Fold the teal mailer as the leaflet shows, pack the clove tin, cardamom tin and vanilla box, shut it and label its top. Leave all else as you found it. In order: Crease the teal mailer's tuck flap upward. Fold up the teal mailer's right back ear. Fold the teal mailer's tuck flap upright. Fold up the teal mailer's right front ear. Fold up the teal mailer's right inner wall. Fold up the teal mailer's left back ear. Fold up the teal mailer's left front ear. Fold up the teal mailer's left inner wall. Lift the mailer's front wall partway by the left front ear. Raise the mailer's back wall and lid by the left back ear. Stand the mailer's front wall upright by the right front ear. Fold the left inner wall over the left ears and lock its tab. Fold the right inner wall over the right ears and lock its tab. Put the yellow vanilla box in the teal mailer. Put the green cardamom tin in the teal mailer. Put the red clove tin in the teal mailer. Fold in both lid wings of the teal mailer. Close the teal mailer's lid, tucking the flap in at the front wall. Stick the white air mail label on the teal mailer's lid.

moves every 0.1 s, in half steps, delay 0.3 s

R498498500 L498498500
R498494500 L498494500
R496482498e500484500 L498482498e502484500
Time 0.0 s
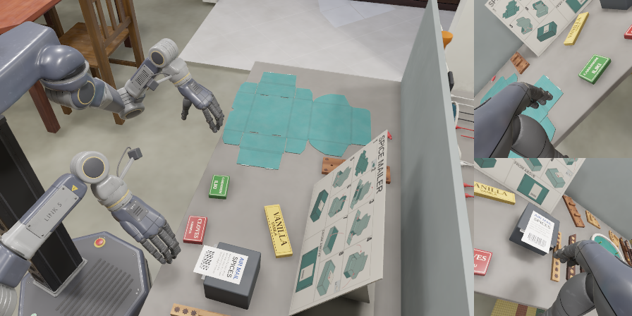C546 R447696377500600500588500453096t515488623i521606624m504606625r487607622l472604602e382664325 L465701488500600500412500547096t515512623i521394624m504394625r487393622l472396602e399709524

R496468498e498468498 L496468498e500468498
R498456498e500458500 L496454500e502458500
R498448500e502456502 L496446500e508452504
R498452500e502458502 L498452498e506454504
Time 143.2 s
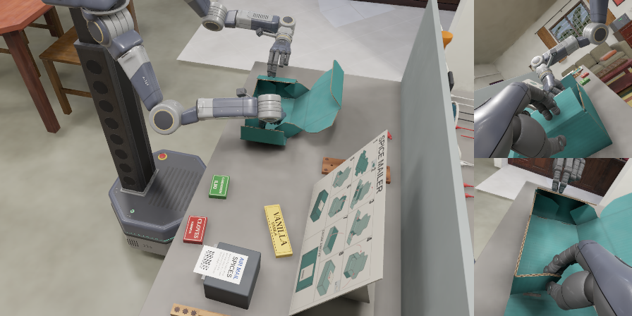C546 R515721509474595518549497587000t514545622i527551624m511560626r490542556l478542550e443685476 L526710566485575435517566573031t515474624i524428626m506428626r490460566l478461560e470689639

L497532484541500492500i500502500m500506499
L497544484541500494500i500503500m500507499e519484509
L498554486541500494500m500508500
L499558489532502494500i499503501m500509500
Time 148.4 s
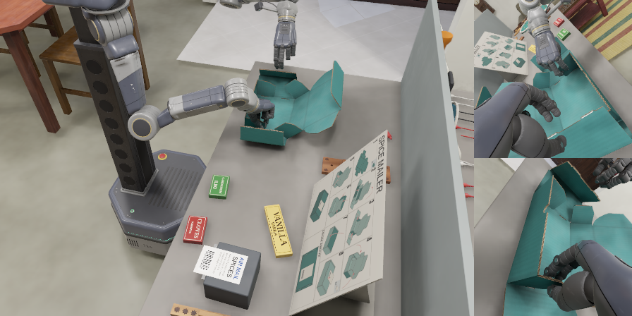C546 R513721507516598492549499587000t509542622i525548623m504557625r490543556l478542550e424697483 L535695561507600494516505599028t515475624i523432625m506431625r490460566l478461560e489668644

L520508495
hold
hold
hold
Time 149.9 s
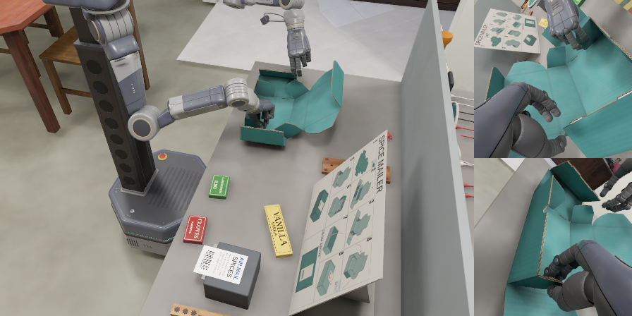C546 R513721507516598492549499587000t509542622i525548623m504557625r489543556l478542550e424697483 L547699557522598498505501600028t515475624i523432625m506431625r490460566l478461560e492667639

L459494464t501482494i499510497m500509496r500500497l500499498
L452510472t500498500i500501500m500502500r501500500l500499500
L453526489t499508503i501495502m500496502r500500501l500500501
L466540502t499513504i501493502r500500502
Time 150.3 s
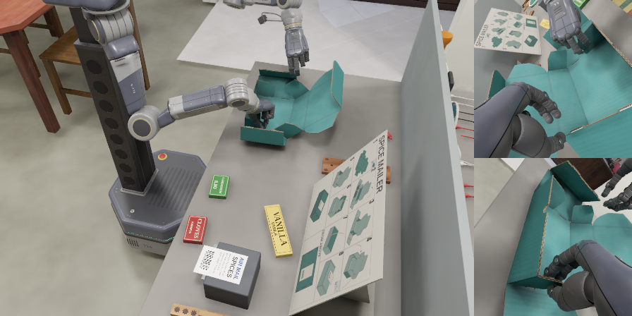C546 R513721507516598492549499587000t509542622i525548623m504557625r489543556l478542550e424697483 L544697554521598499503500600019t515470623i523435625m506435625r490460566l479461559e493666639

L483548510
L496542520
L504532529e481510520
L509524533
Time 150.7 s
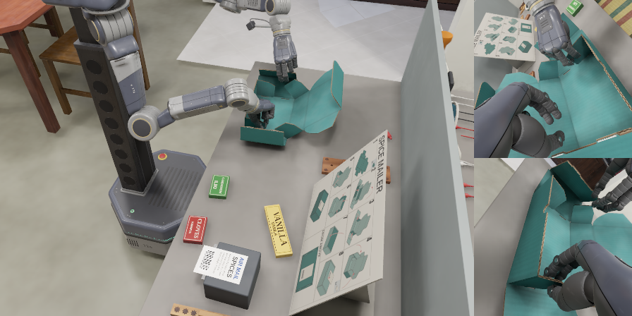C546 R513721507516598492549499587000t509542622i525548623m504557625r489543556l478542550e424697483 L535702551521598499503500600019t515470624i524435626m506435625r490460566l478461559e489672640

L512520532
L514516520
L515510509
L512506501
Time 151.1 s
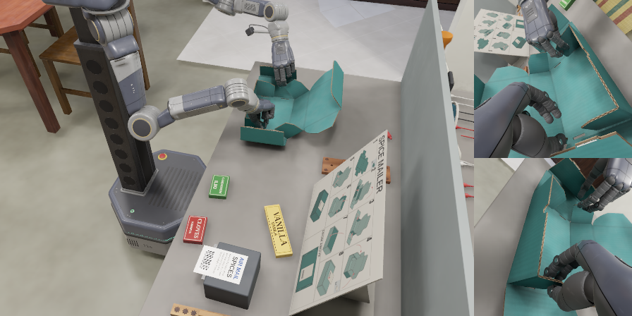C546 R513721507516598492549499587000t509542622i525548623m504557625r490543556l478542550e424697483 L535709557521598499503501600022t515472624i524434625m506434625r490460566l478461559e484675644

hold
hold
hold
L516504492t500495500i500505500m500505500
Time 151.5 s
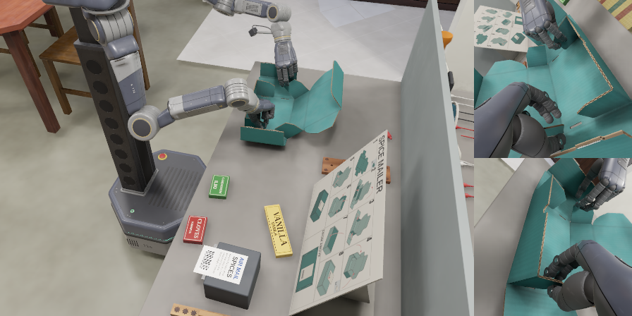C546 R513721507516598492549499587000t509542622i525548623m504557625r489543556l478542550e424697483 L537712560521598499503500600022t515472624i524434625m506434625r490460566l478461559e483676644

L534506487501500497500
L534506487t500495500i500505500m500506500
L524502491t500496500i500505500m500506500
L514500496t500496500i500505500m500506500
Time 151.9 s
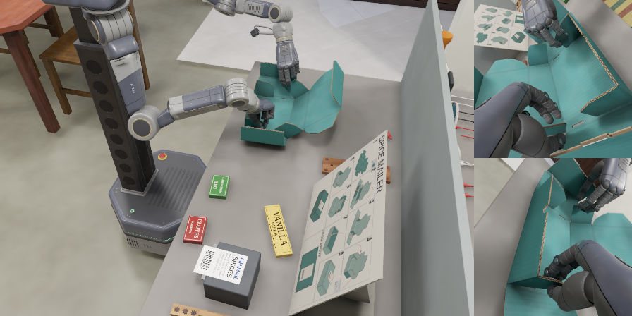C546 R513721507516598492549499587000t509542622i525548623m504557625r490543556l478542550e424697483 L540712559521598499503500600018t515470624i524437625m506437626r490460566l478461559e484675643

L505500497t500496500i500505500m500506500
Lt500496500i500505500m500506500
L499502498t499500500i500505500m500501499
Lt501493498i499503499m500504498
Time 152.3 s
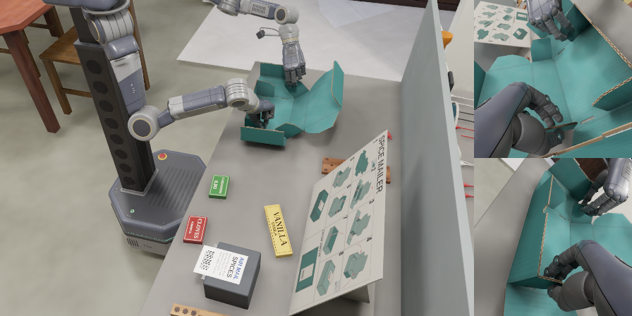C546 R513721507516598492549499587000t509542622i525547623m504557625r490543556l478542550e424697483 L545713558522598499503500600006t515464624i524443625m506444626r490460566l478461559e487674640

L497502499t503478491i498508496m499511494r500500498l501500498
L497502499499500498500t505466483i496513492m499517490r500500497
L496504500t505465481i496515492m498520488l501500497
L487504500501500497500m499521488r500500497
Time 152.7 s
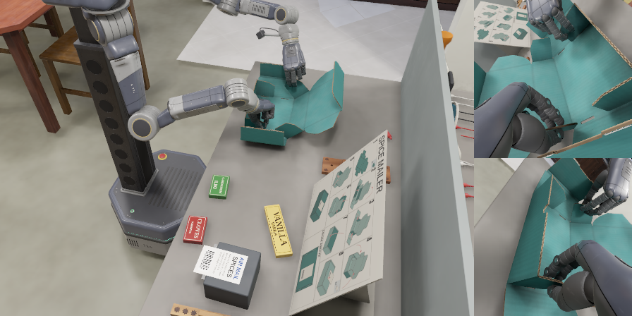C546 R513721507516598492549499587000t509542622i525547623m504557625r489543556l478542550e424697483 L545713558522597499503500600001t515463624i523448625m506445626r490460566l478461559e487674640

L477508502501498497500r500500497l501500498
L468512502500498496500i494512494m498519489r500500497l501500498
L461516500501500493500r500500497l500500498e471518518
L461520500500500496500
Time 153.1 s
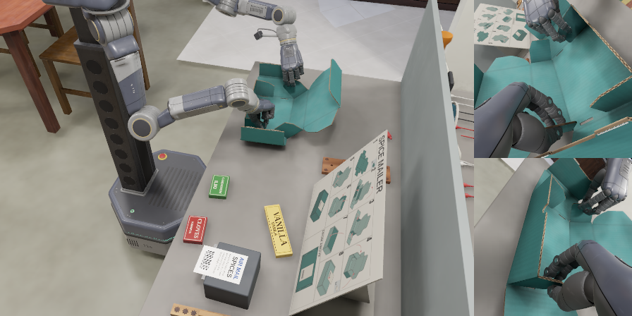C546 R513721507516598492549499587000t509542622i525547623m504557625r490543556l478542550e424697483 L543713558524597499504500600000t515460624i527451623m506446625r490460562l479461556e485675641

L467524500501500497500t506466481i493513493r500499497l500500498
L475528498502500499500
L483528497i493514493m498516492l500499498
L490524498501500502500
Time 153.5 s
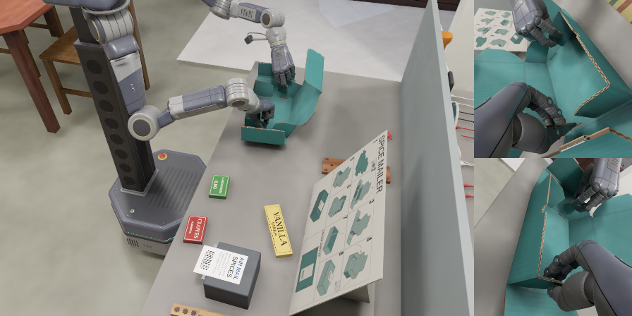C546 R513721507516598492549499587000t509542622i525547622m504557625r489543556l478542550e424697483 L536716559530595498503501600000t515460624i526450624m507447624r490460559l479460554e479679645

L496522500502500504500i494515492r499499499
L502520504
L503518503r500499499l500499499
hold
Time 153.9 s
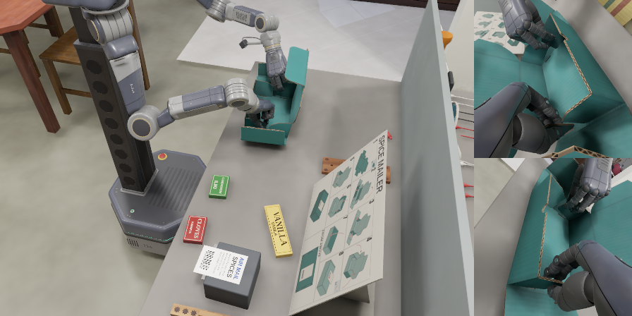C546 R513721507516598492549499587000t509542622i525547622m504557625r490543556l478542550e424697483 L533719558533594498504501600000t514460623i521449624m505448623r490459557l478460552e475682645

hold
R497526495501490502500 L503518503m500515494r499498499
R499522494504484505500 L502522504
R500518491512480508500 L502524504
